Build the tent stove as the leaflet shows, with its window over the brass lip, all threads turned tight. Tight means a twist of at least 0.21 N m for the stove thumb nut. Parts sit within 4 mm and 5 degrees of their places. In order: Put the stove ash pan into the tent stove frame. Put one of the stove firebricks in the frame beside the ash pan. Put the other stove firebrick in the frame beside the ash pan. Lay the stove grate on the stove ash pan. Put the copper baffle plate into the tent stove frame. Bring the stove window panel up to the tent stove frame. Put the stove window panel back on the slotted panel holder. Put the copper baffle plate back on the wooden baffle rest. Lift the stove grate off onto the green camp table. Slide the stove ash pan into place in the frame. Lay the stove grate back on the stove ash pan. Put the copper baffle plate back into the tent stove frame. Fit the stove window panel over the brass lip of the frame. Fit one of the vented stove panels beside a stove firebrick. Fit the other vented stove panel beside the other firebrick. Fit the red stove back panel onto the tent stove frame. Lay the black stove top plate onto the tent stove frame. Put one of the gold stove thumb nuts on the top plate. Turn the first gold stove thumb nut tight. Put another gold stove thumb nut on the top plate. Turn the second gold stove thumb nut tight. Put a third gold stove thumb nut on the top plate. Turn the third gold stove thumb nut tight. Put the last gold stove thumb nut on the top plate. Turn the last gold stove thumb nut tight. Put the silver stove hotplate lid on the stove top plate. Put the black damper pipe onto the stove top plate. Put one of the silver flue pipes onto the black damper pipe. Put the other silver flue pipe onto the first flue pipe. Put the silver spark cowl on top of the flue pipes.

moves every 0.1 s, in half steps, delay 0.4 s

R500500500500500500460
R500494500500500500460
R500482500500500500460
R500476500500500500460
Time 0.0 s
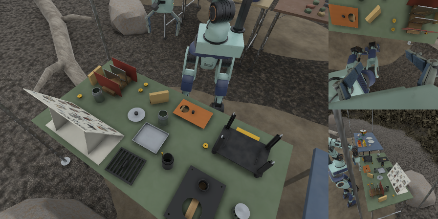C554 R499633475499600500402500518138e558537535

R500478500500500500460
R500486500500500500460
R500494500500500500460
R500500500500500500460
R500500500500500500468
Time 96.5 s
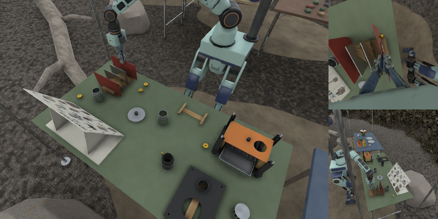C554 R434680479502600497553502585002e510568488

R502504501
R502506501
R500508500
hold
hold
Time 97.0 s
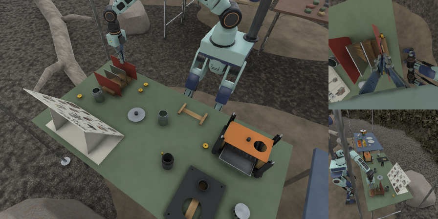C554 R434680479502600497553501585002e510568488

R500500500500502500500
R502496501500506500500
hold
R501496503
hold
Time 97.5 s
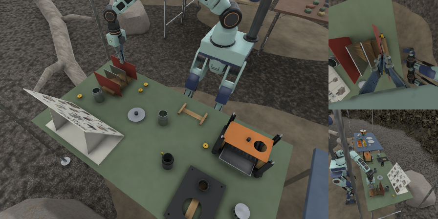C554 R434680479502600497553502585002e509568488

R500498500
R499496497
hold
R499498497
hold
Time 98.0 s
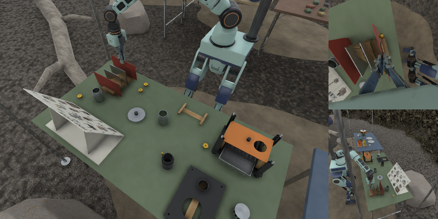C554 R434680479502600497555502583002e510568488

hold
R499498502
R499500502
R500502500
R500502500
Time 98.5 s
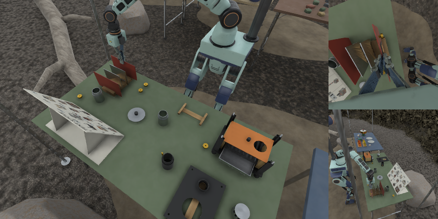C554 R434680479502600497555501583002e509568488

hold
hold
hold
R500502500
R500510500
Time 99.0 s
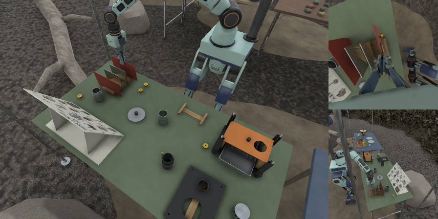C554 R434681479502600497555501583002e509569488

R500514500
R502512501
R502506501
hold
R500498500
hold
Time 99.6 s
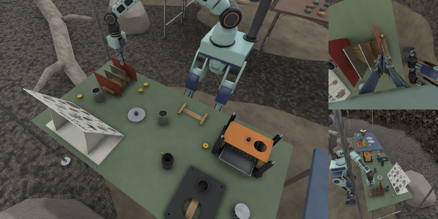C554 R434684479502600497555501583002e508570488

hold
R500500500500500500516
hold
hold
hold
R502494501
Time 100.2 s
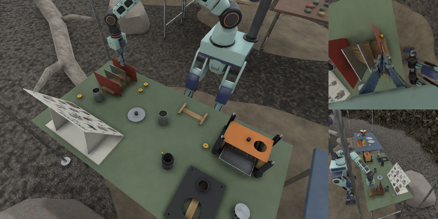C554 R434685479502600497555502583003e508570488

R500482500
R500470500
R499464502
R499464502
R499472502
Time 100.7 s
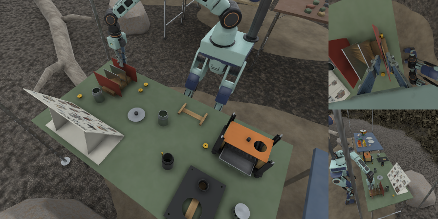C554 R434684479502600497555502583022e508570488

R500482500
R500490500
R500498500
hold
hold
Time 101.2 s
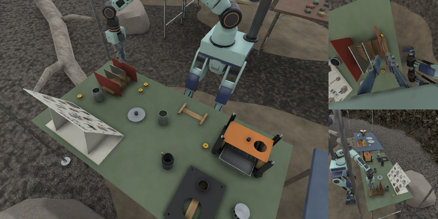C554 R434675479502600497555502583022e511566488

hold
R505484496500500500522
R513472489
R534470470500494500500
R554480452500488500500
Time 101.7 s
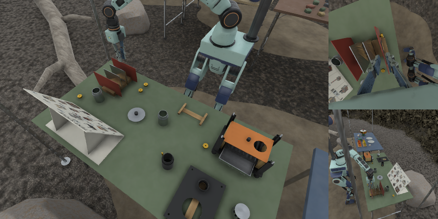C554 R434675479502600497555502583022e511566488

R574488435500484500500e545446483
R589494424500482500500e549446480
R594498418500478500500
R595498417500476500500
R598498416500474500500
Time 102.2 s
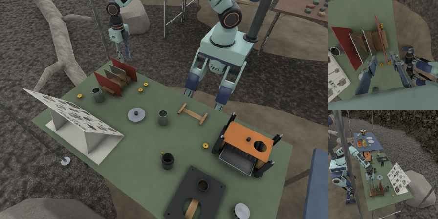C554 R443669472502600497550502586044e516558485

R597496417500474500500
R595498417500472500500
R595498417500472500500
R593498420500472500500e536480478
R597498417498470499500
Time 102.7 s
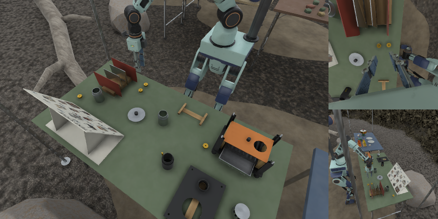C554 R469669450501600497530502595044e530545478

R594498418500468500500
R595498417500468500500
R594500418500470500500
R595498417500468500500
R595498417500468500500
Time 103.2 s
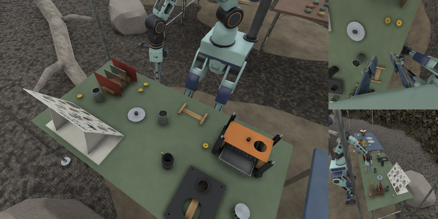C554 R495668427501600498503502600044e542538471

R595498417500468500500
R593500420500468500500e513506466
R594498418498468499500
R593498417498470499500
R595498417500470500500
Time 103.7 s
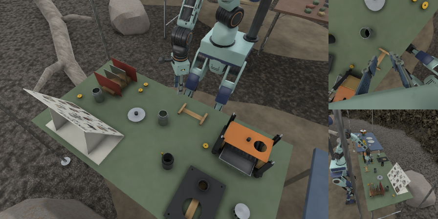C554 R521668404500600499474501596044e551536461

R593500417500470500500
R593498417500470500500
R595498417500472500500
R595500417498472499500
R594500418498474499500e517536441
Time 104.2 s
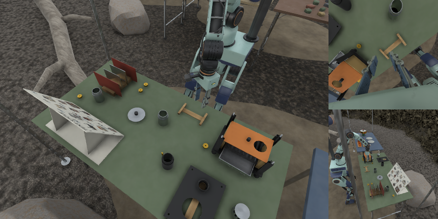C554 R547667382500600499447501585044e555539449

R592498419500476500500e520540440
R593498417500478500500
R591500421498480499500
R574500435498484499500
R562498446498488499500
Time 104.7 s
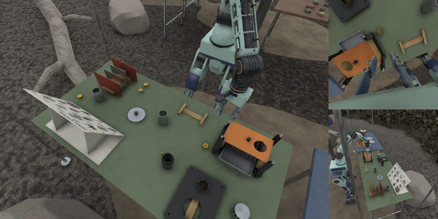C554 R573667360500600500427500568044e561547433

R543500461498492499500
R529500475498494499500
R513500489
hold
R500500500
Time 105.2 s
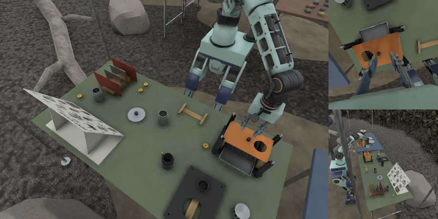C554 R593667342500600500417500556044e570558419

hold
hold
R502516501
R503532504
R503548504
R499552502
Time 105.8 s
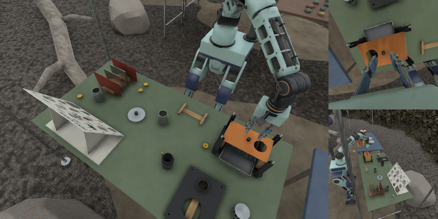C554 R596667340500600499416500555044e572560416

R500546500
R500532500500500500500
R500516500
hold
hold
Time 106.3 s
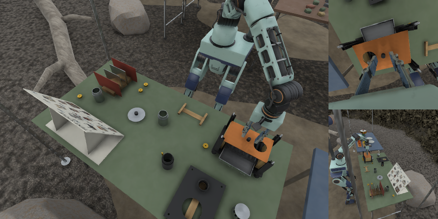C554 R596677340500600500416500555044e572564414

hold
R500500500500500500463
Re494502499
hold
hold
hold
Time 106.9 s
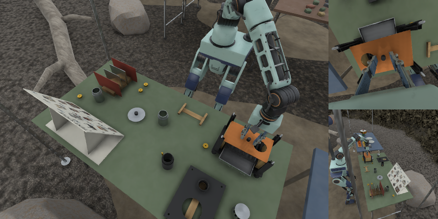C554 R596680340500600500416500555044e573566412

hold
R500490500
R500472500
R500446500
R500424500
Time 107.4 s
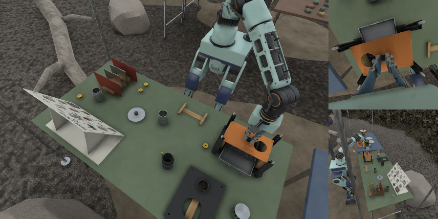C554 R596680340500600500416500555015e572566412

R495412506
R485414517
R464434540
R437470569e464450560
R420496589
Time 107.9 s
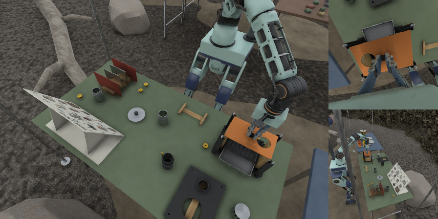C554 R596668340500600500416500555015e572561415

R414504595
R413506597
R411508598
R413514594
R416528592
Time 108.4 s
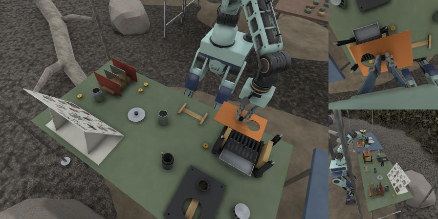C554 R581658356500600499416501555015e565548430

R422552586e468496531
R436578571e459514506
R443596563
R452600554
R458594546
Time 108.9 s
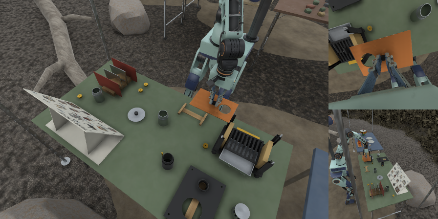C554 R558664382500600499416501554015e559538448

R469584533
R482566522
R493544510
R498524504
hold
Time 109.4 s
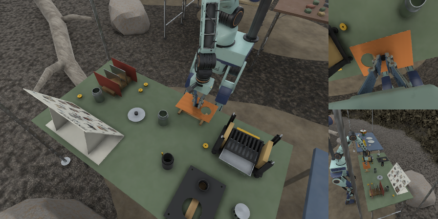C554 R544690396500600500416500554015e547545445

R500498500
hold
hold
hold
hold
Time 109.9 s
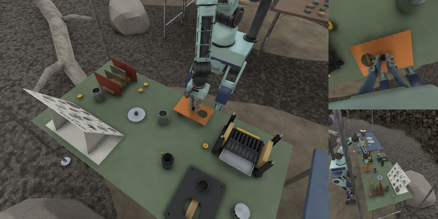C554 R542700399500600500416500554015e544552438

hold
R498510499
R499522497
R499524497
R500520500
R499518502
R500514500
R500506500
R500500500
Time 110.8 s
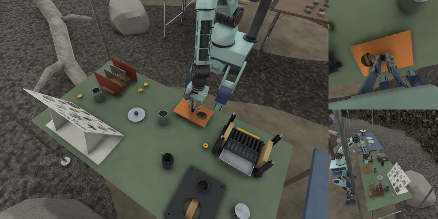C554 R542704398500600500416500554015e544554435

hold
R500500500
R500502500500500500521
hold
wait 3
R500502500
